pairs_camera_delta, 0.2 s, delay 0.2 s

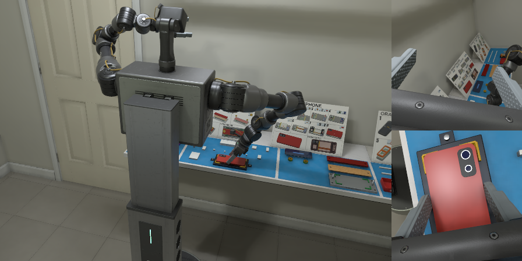R 194 154 1852, -52 68 51, 26 -44 86, 75. L -38 -489 1552, 97 -1 22, 14 80 -59, 110. Base. Camera 1033, 3 -88 -47

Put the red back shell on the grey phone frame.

R: position x=+0 y=+1 z=+1 rotation rx=+0.1 ry=+0.0 rz=+0.0 grip=+15 | L: position x=+0 y=+0 z=+0
